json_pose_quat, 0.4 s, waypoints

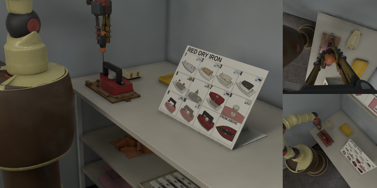R 465 81 239, 0 0 -100, 99 16 0, 30. Base. Camera -667 -1412 701, 63 68 -37, 74 -68 1
{"arm": {"position": [0.465, 0.081, 0.239], "rotation": [0.002, 0.649, 0.761, 0.000], "gripper": 0.030}, "base": [0.000, 0.000, 0.000]}

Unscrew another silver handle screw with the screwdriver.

{"arm": {"position": [0.466, 0.082, 0.236], "rotation": [0.002, 0.229, 0.973, -0.001], "gripper": 0.022}}
